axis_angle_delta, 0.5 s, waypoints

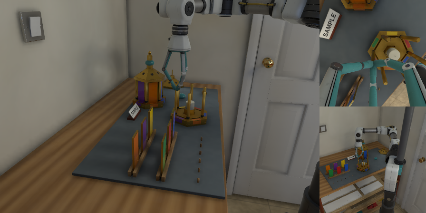R 447 -436 152, 1 0 -100, -79 61 -1, 0, tips 0 -4 198, 5 3 198, -5 4 197. Base. Camera 915 326 441, -42 -82 -38, -89 45 2

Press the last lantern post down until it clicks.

position: -1.4 3.0 1.2; rotation: 0.08 1.00 0.06 0.8; gripper: 0.4; thumb: 0.0 -0.4 0.0; index: 0.2 0.2 0.0; middle: -0.2 0.2 0.0
base: 0.0 0.0 0.0
